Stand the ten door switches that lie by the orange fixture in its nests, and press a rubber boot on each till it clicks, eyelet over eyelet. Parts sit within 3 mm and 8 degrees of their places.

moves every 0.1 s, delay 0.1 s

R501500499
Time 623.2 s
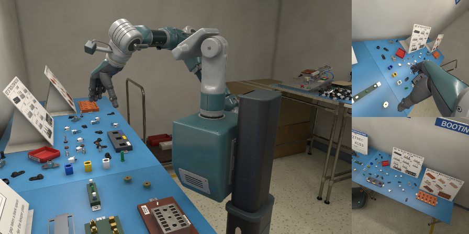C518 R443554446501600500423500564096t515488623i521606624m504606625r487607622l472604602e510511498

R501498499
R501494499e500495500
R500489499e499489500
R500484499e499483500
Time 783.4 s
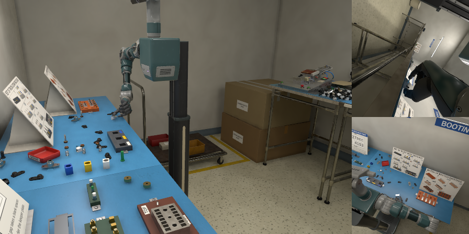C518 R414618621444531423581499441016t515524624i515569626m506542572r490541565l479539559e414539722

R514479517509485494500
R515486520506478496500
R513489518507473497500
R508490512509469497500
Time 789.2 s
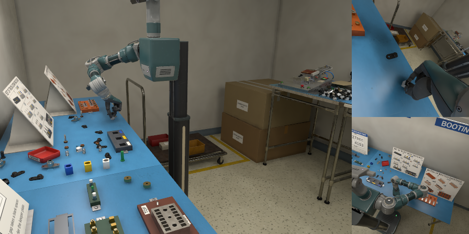C518 R409618614500600500556500583004t515531624i516557626m506543571r490540563l479540557e374553665

R495476506500496500500m500500497r500500497l500500498e494475505
R484478517500489500500m500500497r500500497l500500498e496469513
R473483530500481500500e498459523
R464486539500475500500m500500497r500501497l500501498e504461533
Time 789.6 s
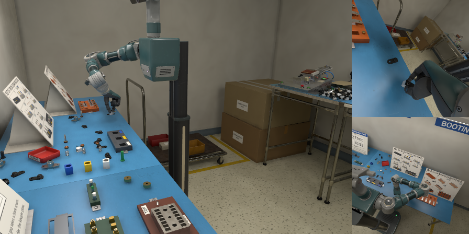C518 R405610617500600500550500587004t515532624i516558626m507544568r490540560l479540554e371543667

R459489544500472501500
R458492546501470501500m500500497l500501498
R457495546501470501500
R457499545501470501500m500501498r499501499l500501499
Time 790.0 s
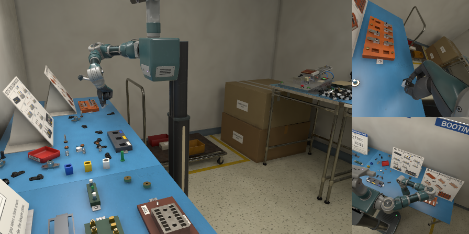C518 R389605635500600499513501599004t515532624i516558626m507544565r490541557l478541552e376531684

R459502542501472501500
R464504538501474501500
R471506531501479502500r500502499
R479507522501485502500
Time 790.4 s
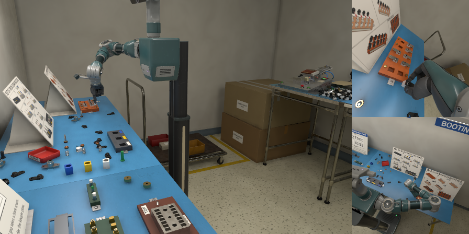C518 R371606653501600499474501596004t515532624i516558626m507545563r490542556l478542551e388527703

R488508513501491501500
R495509505500496501500
R499508500
R501505499
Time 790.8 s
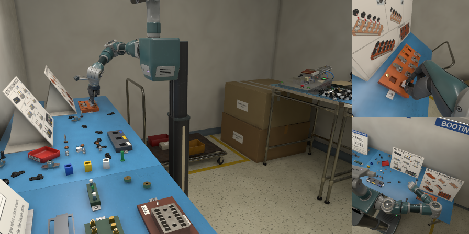C518 R365610660500600500459500591004t515532624i516558626m507545563r490543556l478542551e394528709

hold
hold
hold
R502501500501500500500
R503502501502501500500
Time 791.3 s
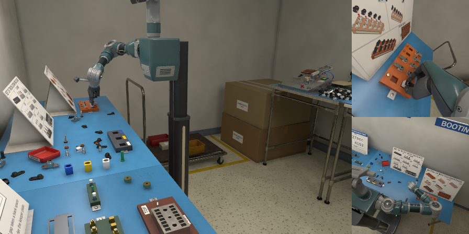C518 R365611659500600499459500591004t515532624i516558626m507545563r490543556l478542551e394528708

R504503501502503500500
R503504501e497499497
R502505500
R500503499
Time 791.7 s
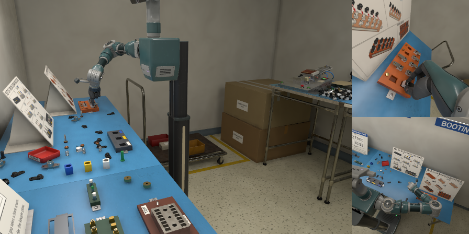C518 R366613660500600502462498592004t515532624i516558626m507545563r490543556l478542551e392528707

R500502499
R500503499
R501504499
R501504499
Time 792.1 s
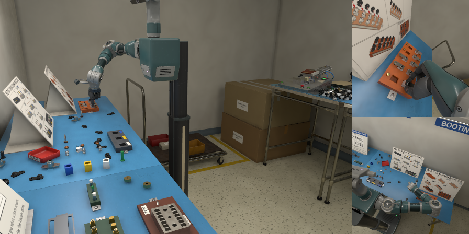C518 R365614660500600502462498592004t515532624i516558626m507545563r490543556l478542551e392528706

R502503500
hold
R502500500
Rt503514496
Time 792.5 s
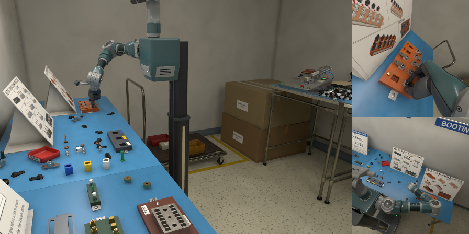C518 R365615660500600502462498592004t515532624i516558626m507545563r490543556l478542551e391529706

hold
Rt502512496i502488495
Rt501505499i501495499
Rt499500500i500501500
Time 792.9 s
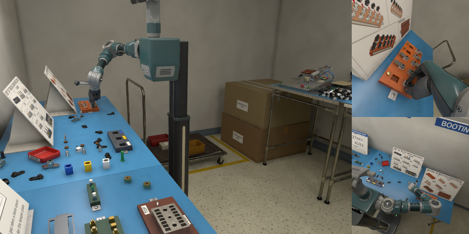C518 R365615660500600502462498592004t516532624i516557626m507545563r490543556l478542551e391529706

Rt500499500
Rt500499500i500502500
Rt500498500i500502500
Rt500496500i499506500m500500501
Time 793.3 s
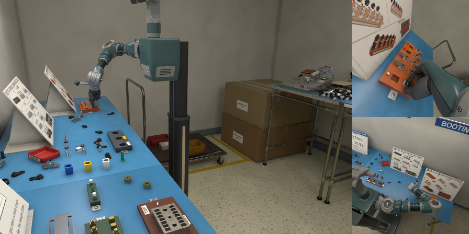C518 R365615660500600502462498592007t515530624i516559626m507545563r490543556l478542551e391529706

Rt500489499i499514499m500500502r500499502l500500503
Rt500487500i499516499m500499507r500498506l501498505
Rt500488500i499513499m500499504r500498504l501497504
R501499499t500497500i500502500m500499507r500499506l501498504
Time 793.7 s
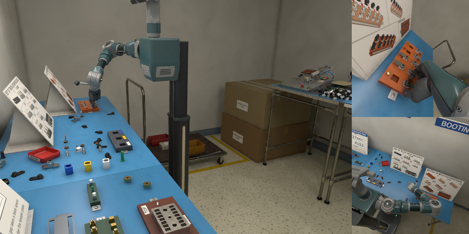C518 R365616660500600502462499592022t515521624i515571625m507544566r490542558l478541554e391529706

R501490499t500504500i500497501m500500506r500499505l500499504
R501480498499500500500l500500503
R504476486499495500500t500504500r500500502
R508479470500489500500r500500501
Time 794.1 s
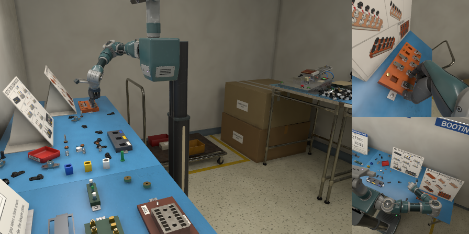C518 R365612660500600501462499592024t515520624i515573626m507544574r490540565l478539559e393528707

R511482452500483500500
R513485441500479500500e468494463
R514487437500477499500e467493454
R514489436500476499500e469495449
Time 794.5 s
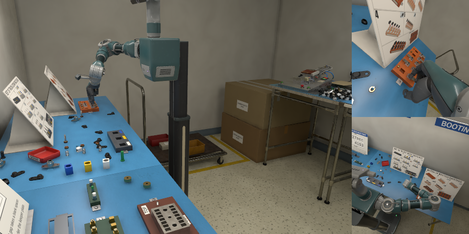C518 R369604643500600501442499582022t515521624i515572626m507544574r490540566l478539559e384526697

R515491436500476500500e472496447
R515492436500476500500
R515494436500476500500
R514495436499477500500
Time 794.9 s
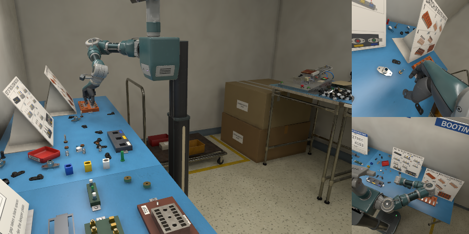C518 R375600616500600501418499557022t515521624i515572626m507544574r490540566l478539559e371524673

R515497436499477500500
R514498436500476500500
R515500436500476500500
R514500436499476500500
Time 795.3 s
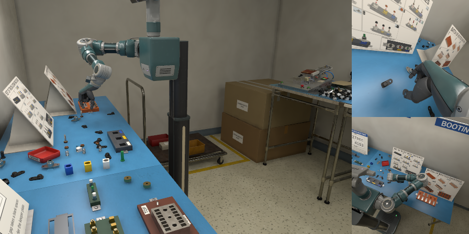C518 R380599589500600501403500526022t515521624i515572626m507544574r490540566l478539559e367524649

R514502436499476500500
R514504436499476500500
R514506436499476500500
R514507436499476500500
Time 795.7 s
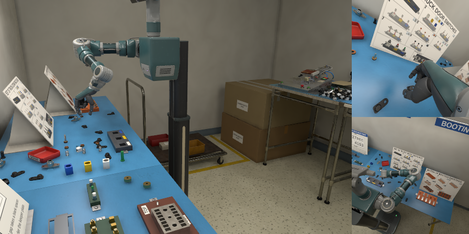C518 R386600562500600501400500491022t515521624i515572626m507544574r490540566l478539559e369524629

R514508436500476500500
R514509437499477500500
R513511437499477500500
R513513437499477500500e515521471
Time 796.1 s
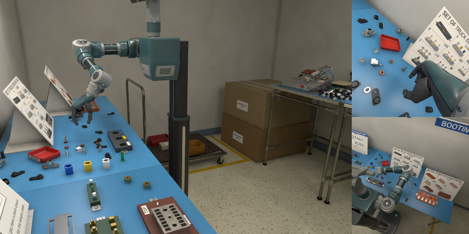C518 R392603535500600501409501458022t515521624i515572626m507544574r490540566l478539559e374525612

R512514442499478500500e515539478
R510514451499481500500e515546484
R506513464499486500500e514540490
R504514475499491500500e512532494
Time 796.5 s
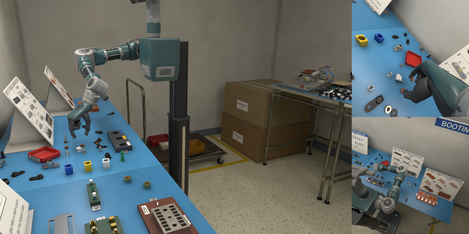C518 R398609510500600501427501432022t515521624i515572626m507544574r490540566l478539559e381538601

R501512487499495500500e508523498
R500510496e505518501
R500506501e502514504
R500503502e502511502
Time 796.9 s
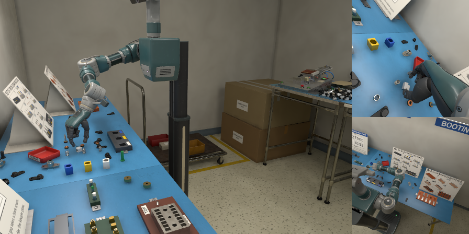C518 R399614503500600501434501425022t515521624i515572626m507544574r490540566l478539559e385548599

Re501507502
hold
hold
R501500500
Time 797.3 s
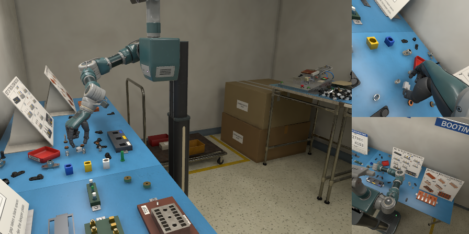C518 R398615504500600501433501425022t515521624i515572626m507544574r490540566l478539559e386551600

hold
R501503501
R501510502499500501500e503514504
R500515502e506522505
R500513501
R500508501
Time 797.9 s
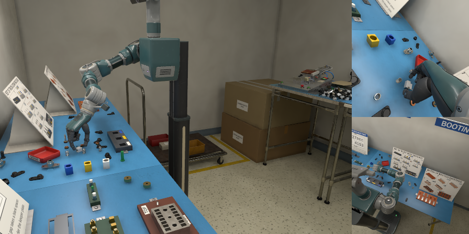C518 R399618504500600500433500425022t515521624i515572626m507544574r490540566l478539559e387556601

hold
R501501500
hold
hold
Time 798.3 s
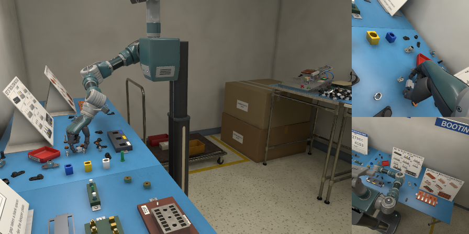C518 R398621504500600500433500425022t515521624i515572626m507544574r490540566l478539559e388558601

Rt500503500i500494500
Rt500504500
Rt500504500i500493499
Rt500504500i501493499
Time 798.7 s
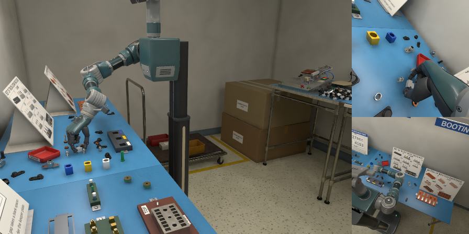C518 R398621504500600500433500426016t515524624i515567626m507544574r490540566l478539559e388558601

Rt500504500
Ri500496500
Rt500502500i500499500
Rt500507498i501494498m500500498r500500499l501500499
Rt501512497i502489496m500500497r500500497l501500497
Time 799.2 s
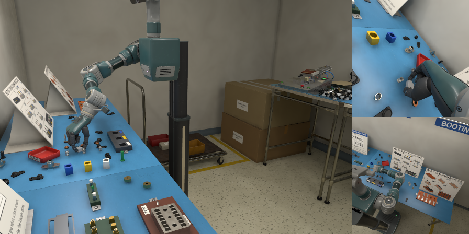C518 R398620504500600500433500425012t515527625i515563625m507544574r490540566l478539559e388558601

Rt501513496i502488496m500500497
R501495501t501514496i502487496m500500497r500500497l501500497
R501483501m500500497r500500497
R500472505501501501500t501513497m500500497l501501498
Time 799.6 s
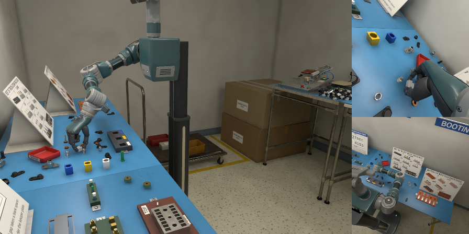C518 R398619504500600500433500425010t515528624i516562625m507544570r490540562l479539556e388557601

R499465515505504504500m500500497r500500497l500500498
R496462527509508508500
R493459538512511511500m500500497r500501497l500500498e490474502
R489460547513513511500e488474507
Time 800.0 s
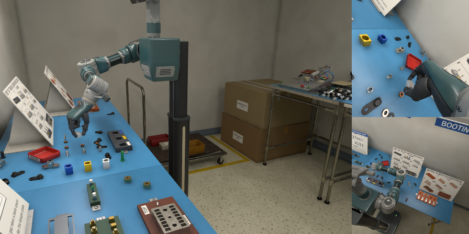C518 R397605512492599508428500431010t515528624i516562625m507544567r490540559l479539554e384549601

R485464553512514509500m500500497e486473512
R481470556511515507500m500501498r499501499l500501499e483460517
R479478559509516505500e482454523
R477485561507518504500e483458529
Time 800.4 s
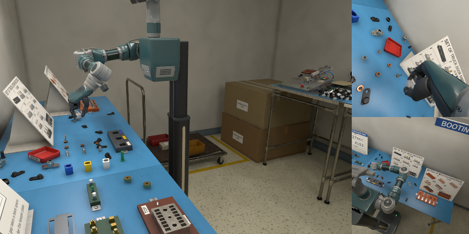C518 R389590534484595526415500447010t515528624i516562625m507545563r490541557l479540552e378536606

R476492562505520502500r500501499l500501499
R474499562502522500500
R474508563499525499500
R475515562496529499500
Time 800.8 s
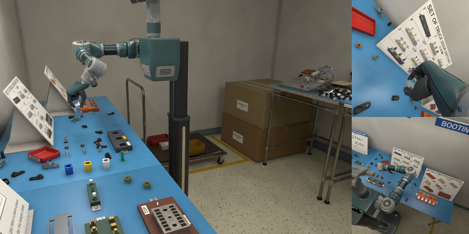C518 R378588560491594534404500473010t515528624i516562625m507545563r490542556l478541551e371526621

R478521559493533499500
R482524554491535500500
R488526547490537502500
R494526539490538504500
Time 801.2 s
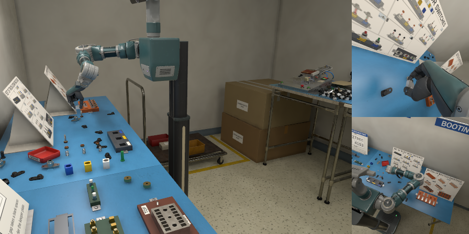C518 R370597584506597523402501521010t515528624i516562625m507545563r490542556l478541551e367532643

R499525531491538505500e497465504
R504524525493538505500
R507519522494540506500
R514520519495537505500e500501499
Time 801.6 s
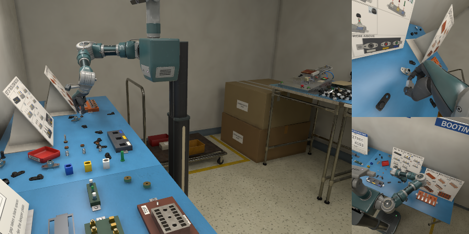C518 R370608596507599507428500569010t515528624i516562625m507545563r490542556l478541551e367528649

R515515515496533506500e500495492
R515511509498528505500e500495490
R514510506499521503500t502513496i501487496r500501500e500503496
R510508503500514501500e500505498
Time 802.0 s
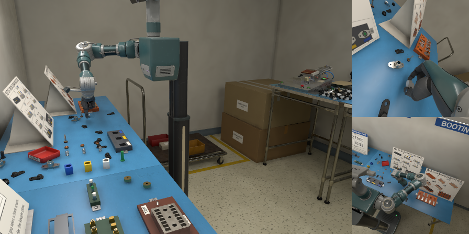C518 R375614602501600500465500594010t515528624i516562625m507545563r490542556l478541551e367529648

R506511502500507500500
R502510500
R501507499
hold
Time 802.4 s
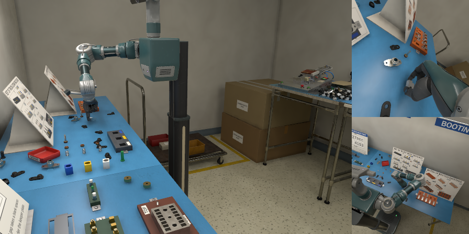C518 R377619603500600500474500597010t516529624i515562625m507545563r490543556l478541551e367532647

hold
hold
R501500500
R501503500502500500500
R501505499503500499500
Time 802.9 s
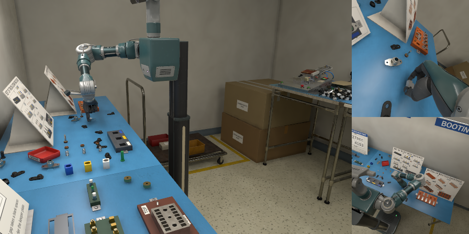C518 R377619603500600500474500596010t516529624i515562625m507545563r490543556l478541551e367532646

R501505498
R501504499
hold
R501499500
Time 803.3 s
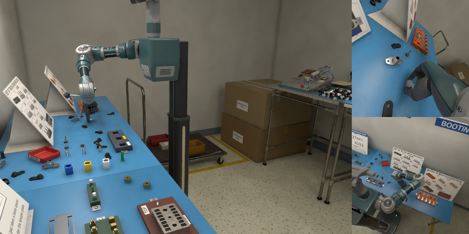C518 R377621602501600502474498596010t516529624i515562625m507545563r490543556l478541551e367534645

R501499500
hold
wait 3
Rt500507499i501492498
Rt500501500i500499500
